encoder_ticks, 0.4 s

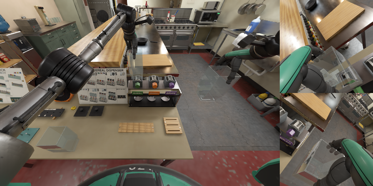R joints 28 49 8 112 51 -101 11, 464 -391 1200, -1 0 -100, 100 0 -1, 95, tips 15 -8 124, 21 105 124, 4 100 126, -13 100 122, -28 105 101. L joints 85 -2 -45 38 36 -82 28, 674 30 1207, -10 -4 -99, -99 2 10, 94, tips 14 8 124, 21 -102 124, 4 -99 127, -12 -99 123, -28 -105 101. Torso joints 395. Base. Head 0 45. Camera 88 -1 1456, 70 0 -72, 0 -100 0
2369,2607,2143,3317,2624,898,2175,95,15,-8,124,21,105,124,4,100,126,-13,100,122,-28,105,101,3018,2025,1538,2475,2458,1114,2363,94,14,8,124,21,-102,124,4,-99,127,-12,-99,123,-28,-105,101,395,0,0,2048,2047,2559

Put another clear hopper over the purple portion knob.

2369,2608,2144,3319,2625,897,2176,80,15,21,127,21,86,128,4,89,127,-13,94,123,-28,105,102,2997,2030,1531,2501,2447,1112,2379,79,14,-21,127,20,-85,128,4,-90,127,-13,-92,124,-28,-106,101,395,0,0,2048,2046,2558
